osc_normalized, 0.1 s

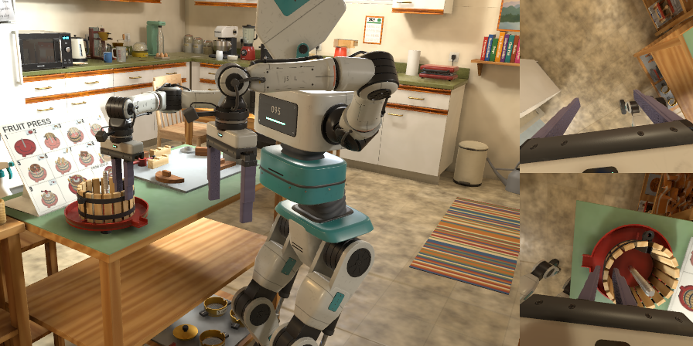R 554 -183 97, -1 0 -100, 45 -89 0, 30. L 494 355 244, 0 0 -100, 0 -100 0, 128. Base. Camera 970 1216 630, -51 -80 -30, -85 53 4

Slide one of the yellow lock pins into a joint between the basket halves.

[0.002, 0.002, 0.095, 0.000, 0.000, 0.000, 0.54, 0.000, 0.000, 0.000, 0.000, 0.000, 0.000, -1.00, 0.000, 0.000, 0.000]
